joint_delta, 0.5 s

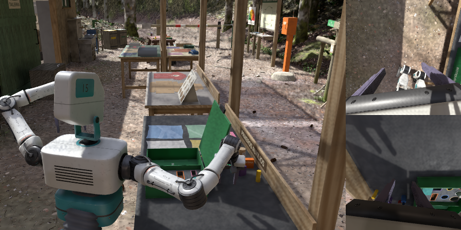R joints 82 129 -66 109 -69 83 -23, 245 -589 139, 41 5 -91, -10 99 1, 58. L joints 150 50 -119 101 -51 103 -105, 380 270 259, 0 0 -100, 50 -87 0, 128. Torso joints 234. Base. Camera -1057 -645 903, 92 22 -33, 24 -97 1

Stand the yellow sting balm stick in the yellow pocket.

R486388470322467434464498 L500500500500500500500500 B500500500
